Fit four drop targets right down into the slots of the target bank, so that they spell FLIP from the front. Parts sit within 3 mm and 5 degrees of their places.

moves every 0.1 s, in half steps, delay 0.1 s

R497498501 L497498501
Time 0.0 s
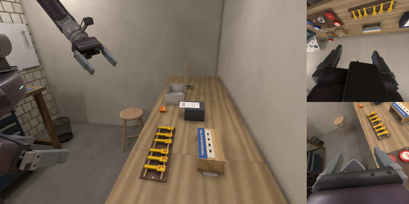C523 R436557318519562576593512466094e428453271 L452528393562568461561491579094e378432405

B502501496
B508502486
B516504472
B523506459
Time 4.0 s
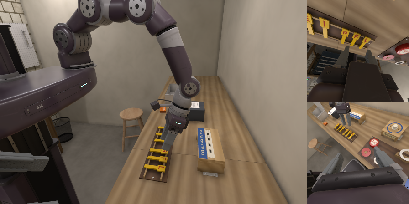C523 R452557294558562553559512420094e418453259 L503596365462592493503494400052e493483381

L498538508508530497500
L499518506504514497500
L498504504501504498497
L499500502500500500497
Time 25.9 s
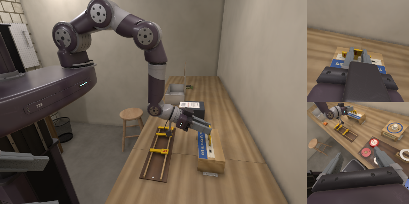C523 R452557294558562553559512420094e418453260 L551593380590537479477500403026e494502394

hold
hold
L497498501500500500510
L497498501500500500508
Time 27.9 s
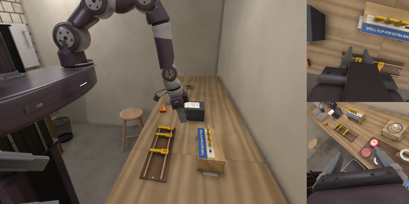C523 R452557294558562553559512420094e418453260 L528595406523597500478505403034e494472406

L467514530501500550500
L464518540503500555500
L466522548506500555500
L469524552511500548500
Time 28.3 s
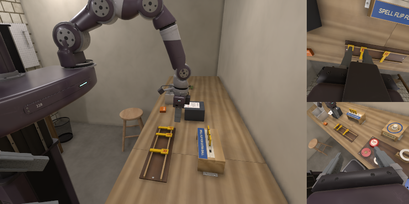C523 R452557294558562553559512420094e418453260 L521598412487599501477498403034e497478410

L475522541513500536500
L481520524511500523500
L488512510505500512500
hold
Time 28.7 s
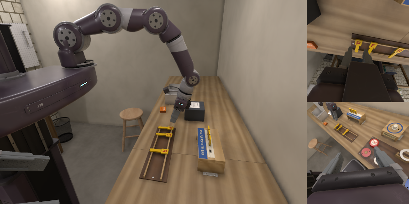C523 R452557294558562553559512420094e418453260 L517603420464593508477499403034e501490413

hold
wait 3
L498498499
hold
L498500499
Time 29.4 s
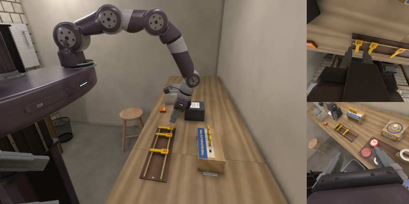C523 R452557294558562553559512420094e418453260 L517603420463593508477500403034e501491412

hold
hold
L495522502
L490546502
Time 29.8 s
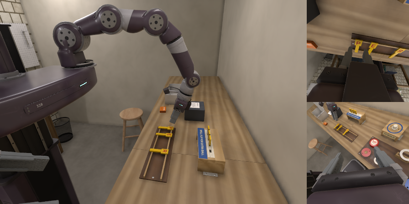C523 R452557294558562553559512420094e418453260 L517603419463593508477500403034e501492412

L488552501502502501500
L493542501
L497530501501500498500
L497518501
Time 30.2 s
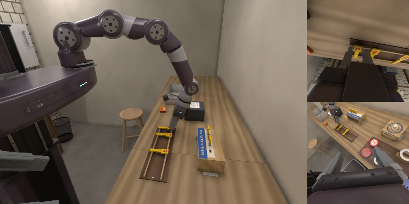C523 R452557294558562553559512420094e418453260 L516612419463592509476500403034e501501412

L497508501
hold
hold
L499498502500500500466
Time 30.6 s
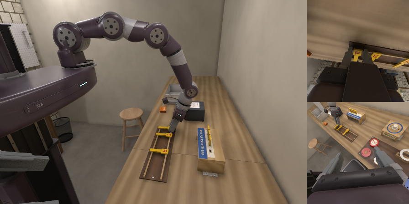C523 R452557294558562553559512420094e418453260 L516615419463593509477501403034e501503412

hold
hold
hold
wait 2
L505468487494500486500
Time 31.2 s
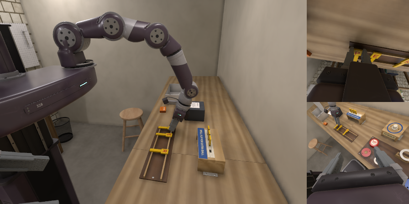C523 R452557294558562553559512420094e418453260 L516615420463593509477501403026e501503412

L513434471489500469500
L525412452486500448500
L532408438487500433500
L541412442493498427500
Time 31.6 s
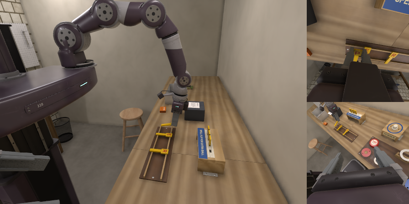C523 R452557294558562553559512421094e418453260 L520602412490600502476500403026e499485411

L548422450495498426500
L552434441491498426500
L551444423485500427500
L549452399478504433500
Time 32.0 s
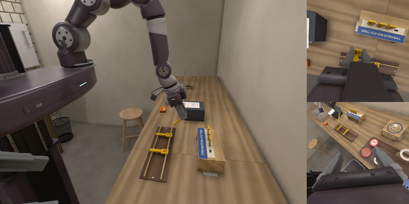C523 R452557294558562553559512421094e418453260 L530587400543590498480507402026e490468404

L544460383474508437500
L541468380476510441500
L537476389479510444500
L534488407485504450500
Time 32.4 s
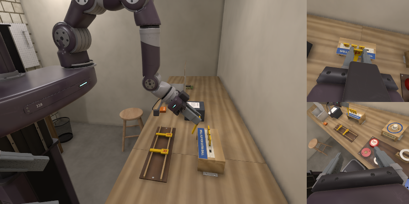C523 R452557294558562553559512420094e418453260 L540579376577562483477501403026e488473391

L528502431490500459500
L522516457494498472500
L514524478497500485500
L506526492
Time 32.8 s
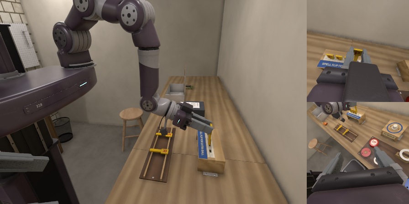C523 R452557294558562553559512420094e418453260 L545580363590539479477501403026e488488379

L502522501
L499512502
hold
hold
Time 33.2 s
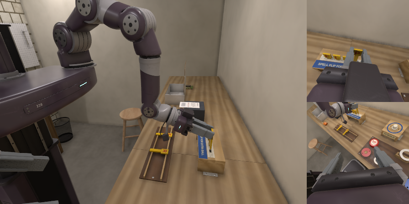C523 R452557294558562553559512420094e418453260 L546584363590538479477501403026e488494378

L499498502498500499500
hold
L498500504
hold
L498506504
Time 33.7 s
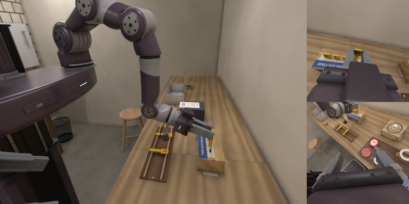C523 R452557294558562553559512420094e418453260 L546584363590538479477500403026e488494378

L500514504
L499518502
L499518502
L499520502
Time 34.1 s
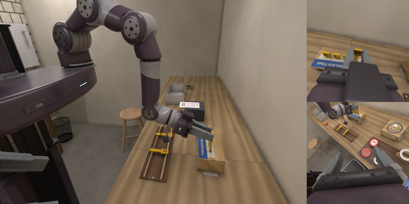C523 R452557294558562553559512420094e418453260 L546587363590538479477500403026e488497378

L496526503
L496526503
L496522503
L498514504
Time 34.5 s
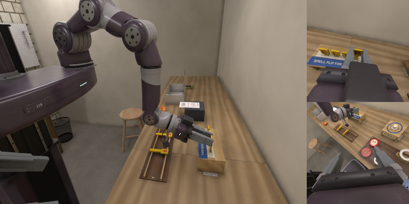C523 R452557294558562553559512420094e418453260 L546592363590538479477500403026e489502378

hold
hold
hold
hold
L498498504502500501510
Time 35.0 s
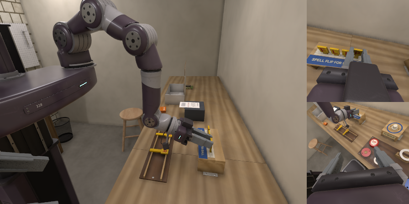C523 R452557294558562553559512420094e418453260 L546594363590538479477500403026e489504378

L498498504502500501508
hold
L497498501
L497496501
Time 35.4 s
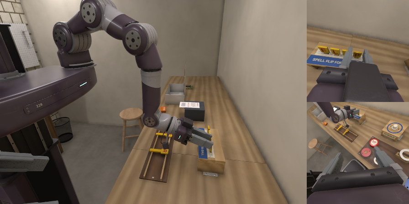C523 R452557294558562553559512420094e418453260 L546594363590538479477501403034e489504378

L489492503
L478484509499500502512
L463470515503504517500
L452456523504506536515
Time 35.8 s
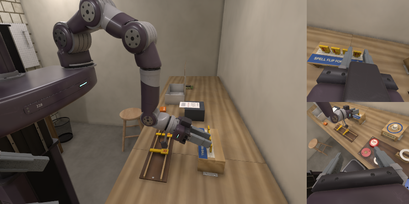C523 R452557294558562553559512421094e418453260 L544593363590539479477501403045e488502378

L455442531507506548500
L461434536508504554513
L469428534511502553500
L476428530513498549506
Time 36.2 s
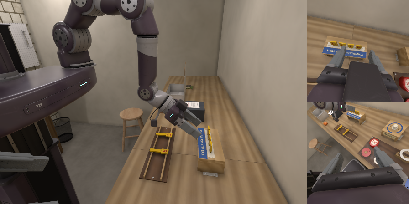C523 R451557294558562553559512421094e418453260 L535582369573565478473497404073e487476384

L485440521511498539500
L490456511508498529500
L495476506505498516500
L498490504
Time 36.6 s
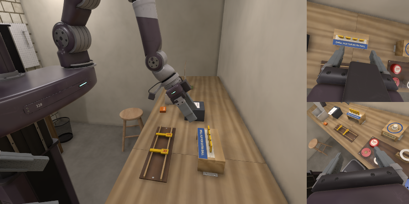C523 R452557294558562553559512421094e418453260 L531570373552584484475497403079e480456389

hold
hold
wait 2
L496498503
L497498505
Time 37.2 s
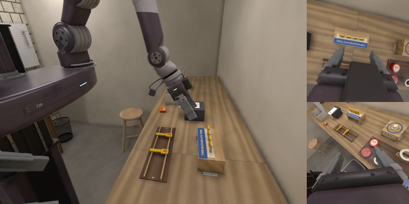C523 R452557294558562553559512420094e418453260 L531569373549586485475498403079e480454389

hold
hold
L497498501
hold
hold
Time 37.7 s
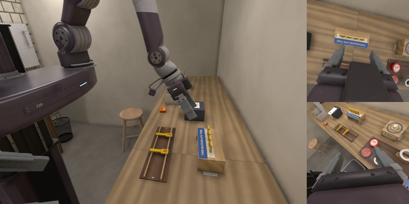C523 R452557294558562553559512420094e418453260 L531569373549586485475498403079e480454389

hold
hold
hold
hold
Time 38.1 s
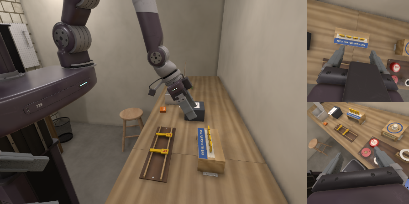C523 R452557294558562553559512420094e418453260 L531569373549586485475498403079e479454389

hold
hold
hold
hold
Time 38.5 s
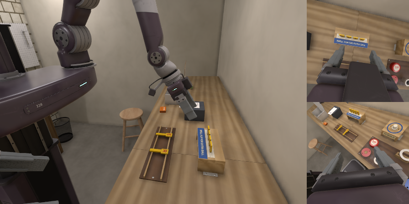C523 R452557294558562553559512420094e418453260 L531569373549586485475498403079e480454389

done
